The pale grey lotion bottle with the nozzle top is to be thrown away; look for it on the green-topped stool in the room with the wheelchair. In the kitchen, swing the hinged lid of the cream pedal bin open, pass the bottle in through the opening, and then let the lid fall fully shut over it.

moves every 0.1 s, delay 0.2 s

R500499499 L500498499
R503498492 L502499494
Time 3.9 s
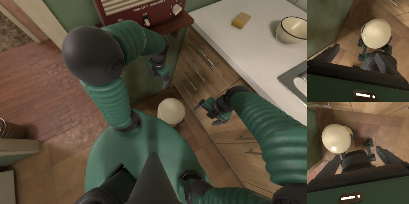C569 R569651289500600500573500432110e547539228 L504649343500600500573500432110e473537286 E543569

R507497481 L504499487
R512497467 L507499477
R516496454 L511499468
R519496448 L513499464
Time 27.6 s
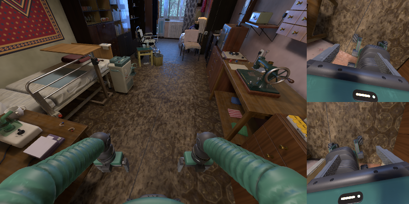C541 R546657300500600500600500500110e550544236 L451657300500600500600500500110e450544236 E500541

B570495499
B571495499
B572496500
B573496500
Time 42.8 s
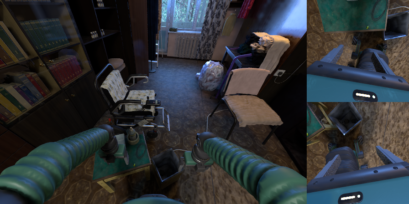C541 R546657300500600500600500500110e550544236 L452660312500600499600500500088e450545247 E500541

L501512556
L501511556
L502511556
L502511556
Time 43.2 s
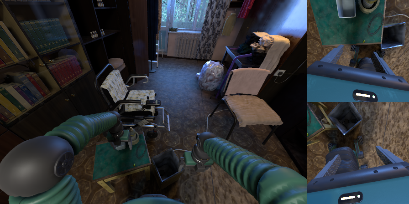C541 R546657300500600500600500500110e550544236 L452665335500600498600500500088e449551269 E500541

L501511556
L501511556
L501511555
L502510552
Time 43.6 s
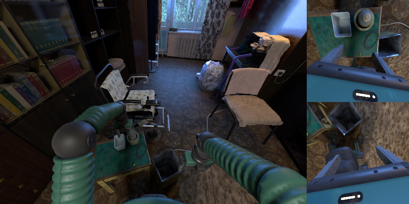C541 R546657300500600500600500500110e550544236 L452670359500600498600500500088e448564288 E500541

L501508542502500500500
L501505530
L501501516
hold
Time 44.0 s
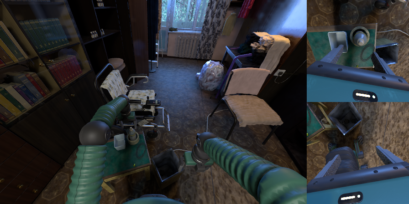C541 R546657300500600500600500500110e550544235 L453675378500600499600500500088e449582303 E500541

L500498500
hold
hold
L501508502
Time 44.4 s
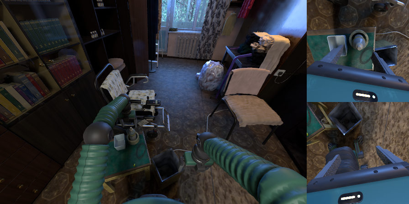C541 R546657300500600500600500500110e550544235 L453675381500600500600500500088e450586306 E500541

L502519503
L502530504
L502535505
L501538503
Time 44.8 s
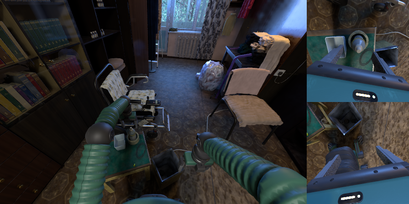C541 R546657300500600500600500500110e550544235 L454681382500600500600500500088e450589307 E500541

L500538501
L500532500
L500526500
L500519500
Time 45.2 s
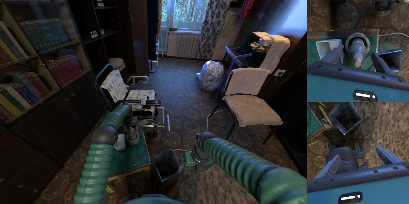C541 R546657300500600500600500500110e550544235 L454697383500600500600500500088e450598311 E500541

L500515499
L500508499
hold
hold
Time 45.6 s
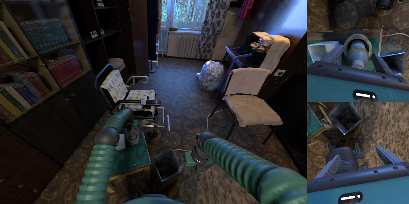C541 R546657300500600500600500500110e550544235 L454706383500600500600500500088e450604312 E500541

L500498499501500500496
hold
L500498499500500500496
hold
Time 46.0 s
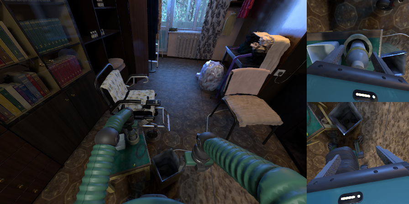C541 R546657300500600500600500500110e550544235 L454706383500600501600500500084e450604312 E500541

L500499499500500500496
hold
L500498500500500500496
hold
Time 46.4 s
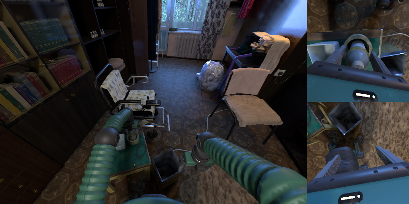C541 R546657300500600500600500500110e550544235 L454706383500600500600500500076e450604312 E500541

L500499499500500500496
hold
L500498499500500500496
hold
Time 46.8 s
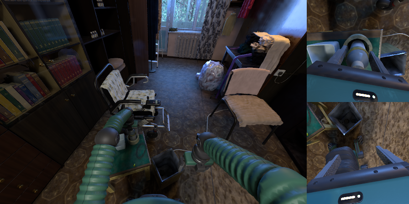C541 R546657300500600500600500500110e550544235 L454706383500600500600500500068e450604312 E500541

L500498500500500500496
hold
L500499499500500500496
hold
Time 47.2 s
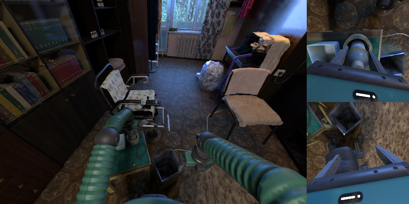C541 R546657300500600500600500500110e550544235 L454706383500600500600500500060e450604312 E500541

L500498499500500500496
hold
L499498500501500500496
hold
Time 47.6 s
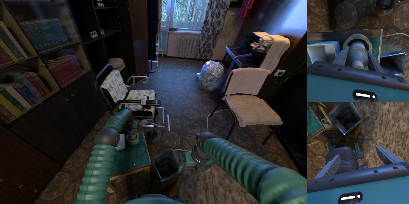C541 R546657300500600500600500500110e550544235 L454706383500600500600500500053e450605312 E500541

L500498499500500500496
hold
hold
hold
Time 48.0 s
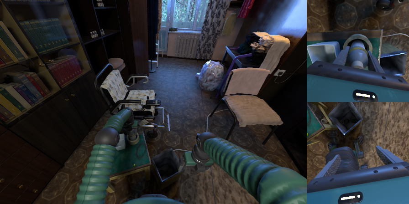C541 R546657300500600500600500500110e550544235 L454706383500600500600500500052e450604312 E500541

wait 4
L500488499
L500476499
L500466499
L500462499
L500456499
